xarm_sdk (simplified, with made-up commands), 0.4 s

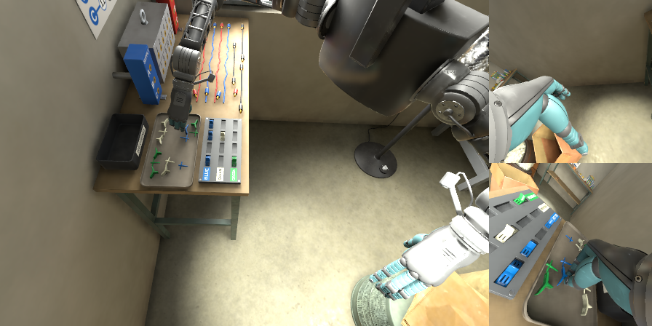R 550 -288 29, 14 -11 -98, 71 70 3, 0, tips 15 40 125, 17 53 126, 7 44 66, -10 42 59. L 424 394 187, 0 0 -100, -100 0 0, 96, tips 15 12 123, 21 -106 124, 4 -106 125, -13 -107 122. Camera 731 234 700, -35 -36 -87, -78 62 5
right.set_servo_cartesian([549.8, -288.2, 28.9, 178.5, 9.9, 134.2])
right.set_gripper_position(0)
right.move_thumb(15.1, 39.7, 124.6)
right.move_index(16.7, 52.9, 125.8)
right.move_middle(6.7, 43.8, 66.4)
right.move_ring(-9.7, 42.1, 59.1)
left.set_servo_cartesian([423.7, 393.7, 187.0, -180.0, 0.0, -90.1])
left.set_gripper_position(850)
left.move_thumb(15.0, 12.0, 123.1)
left.move_index(21.1, -105.6, 124.2)
left.move_middle(4.0, -106.2, 125.3)
left.move_ring(-12.6, -106.9, 121.5)

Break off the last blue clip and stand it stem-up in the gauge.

right.set_servo_cartesian([547.8, -283.6, 31.8, 175.8, 26.9, 133.4])
right.move_thumb(16.0, 46.6, 122.6)
right.move_index(17.6, 46.5, 123.6)
right.move_middle(6.7, 44.0, 66.9)
right.move_ring(-9.7, 42.0, 59.6)
left.set_servo_cartesian([423.6, 393.7, 186.9, -180.0, 0.0, -90.1])
